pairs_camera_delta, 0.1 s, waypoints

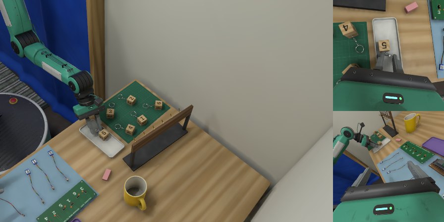R -534 194 1024, 69 -4 73, 36 88 -30, 110. L -284 74 1327, 18 88 44, -81 39 -43, 24. Camera 1963, 14 -60 -79

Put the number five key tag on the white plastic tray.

R: position x=+0 y=+0 z=+0 rotation rx=-0.1 ry=+0.0 rz=+0.0 | L: position x=+0 y=+0 z=+0 grip=+14
